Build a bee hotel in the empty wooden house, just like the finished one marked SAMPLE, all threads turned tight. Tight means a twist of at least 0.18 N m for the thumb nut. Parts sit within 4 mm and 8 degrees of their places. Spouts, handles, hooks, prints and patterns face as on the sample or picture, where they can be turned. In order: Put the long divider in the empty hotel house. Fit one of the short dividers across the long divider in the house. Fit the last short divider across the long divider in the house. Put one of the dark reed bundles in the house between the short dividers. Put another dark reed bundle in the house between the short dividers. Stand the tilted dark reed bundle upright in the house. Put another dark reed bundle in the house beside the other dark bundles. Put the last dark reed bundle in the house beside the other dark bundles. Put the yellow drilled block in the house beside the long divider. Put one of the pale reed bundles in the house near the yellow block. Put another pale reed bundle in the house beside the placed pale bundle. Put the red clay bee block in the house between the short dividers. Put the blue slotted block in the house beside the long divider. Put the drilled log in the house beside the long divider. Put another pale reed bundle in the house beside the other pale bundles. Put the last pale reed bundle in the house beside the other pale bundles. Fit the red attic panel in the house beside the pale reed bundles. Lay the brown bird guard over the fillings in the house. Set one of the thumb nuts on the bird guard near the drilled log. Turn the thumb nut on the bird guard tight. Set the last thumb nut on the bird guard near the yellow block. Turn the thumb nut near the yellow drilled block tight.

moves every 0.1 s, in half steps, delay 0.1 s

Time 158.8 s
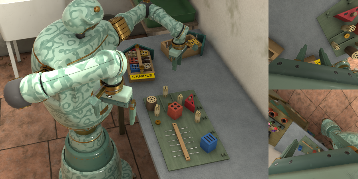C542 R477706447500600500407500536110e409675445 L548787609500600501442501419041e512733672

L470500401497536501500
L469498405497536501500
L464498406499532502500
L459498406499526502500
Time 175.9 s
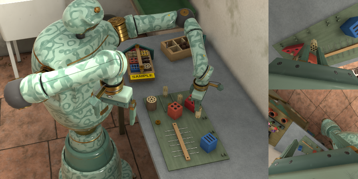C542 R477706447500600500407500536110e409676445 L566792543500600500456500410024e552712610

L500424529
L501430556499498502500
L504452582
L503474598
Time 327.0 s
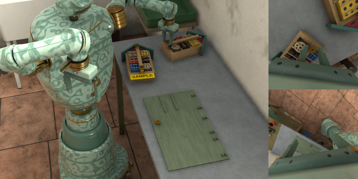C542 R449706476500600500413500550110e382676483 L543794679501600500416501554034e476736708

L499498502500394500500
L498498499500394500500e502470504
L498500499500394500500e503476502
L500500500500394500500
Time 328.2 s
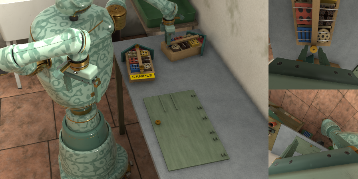C542 R450706476500600500413500550110e382676483 L543794679501600500530500404034e480717709

L499500502500394500500
L500498500498394499500e505478496
L500498500498394499500
L498500499500408500482e508480496
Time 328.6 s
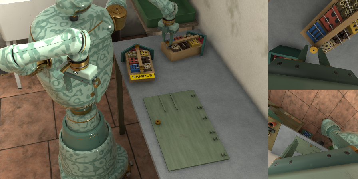C542 R450706476500600500413500550110e382676483 L543794679500600500590500456034e482711708

L498500499500484500500
L500500500500564500500e492518504
L500500500500600500500
L500500500500608500500e488528507
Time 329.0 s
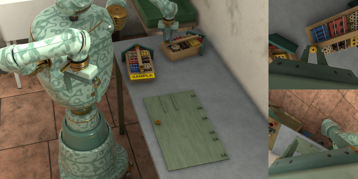C542 R450706476500600500413500550110e382676483 L543794679500600500595500469024e482710708

L500500500500608500500e486532507
L500500500500606500500
L499500502500606500500e491528503
L499500502500602500500
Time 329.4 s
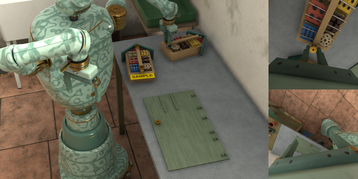C542 R450706476500600500413500550110e382676483 L543794679501600500543500410024e480715709

L499500502500576500500e492522502
L499500502500548500500
L500500500500538500500
L500500500500536500500e500510500
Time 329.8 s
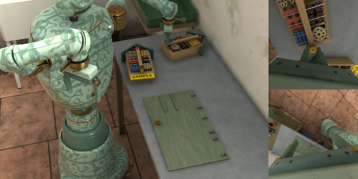C542 R450706476500600500413500550110e382676483 L543794679501600500485500401024e479720709

L500500500500534500500
L499500502500540500500
L499500502500564500500e492520502
L499500502500590500500e496530499
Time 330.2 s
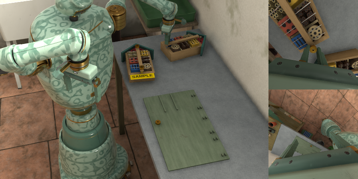C542 R450706476500600500413500550110e382676483 L543794679501600500458500409024e478722709

L500500500500604500500e493532500
L500500500500602500500
L500500500500576500500e496518499
L500500500500550500500
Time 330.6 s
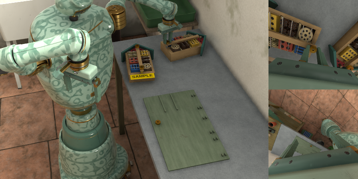C542 R449706476500600500413500550110e382676483 L542794679501600500408500461024e477728709

L502500501500538500500
L502500501500534500500e498514499
L502500501500534500500
L500500500500540500500
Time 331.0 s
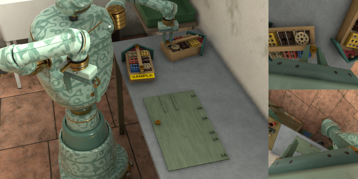C542 R449706476500600500413500550110e382676483 L542794679500600500400500493024e476731709

L500500500500566500500e497520498
L500500500500592500500
L503500499500604500500e499530497
L503500499500606500500e496534495
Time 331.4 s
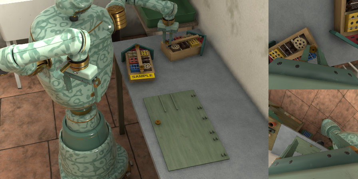C542 R449706476500600500413500550110e382676483 L542794679500600500409501541024e476734709

L502500501500606500500e497534493
L500500500500602500500e498536492
L501500498500576500500
L501500498500548500500
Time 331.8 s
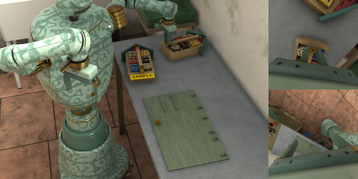C542 R450706476500600500413500550110e382676483 L542794679500600500466500594024e475742707

L501500498500538500500
L500500500500536500500
L500500500500534500500e495516497
L500500500500540500500
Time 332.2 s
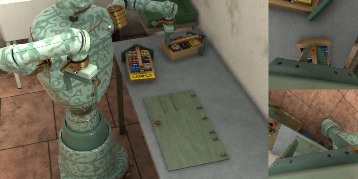C542 R449706476500600500413500550110e382676483 L543794679500600500499500600024e475744707

L501500498500564500500e500524493
L501500498500590500500
L501500498500604500500e499538487
L501500498500600500500
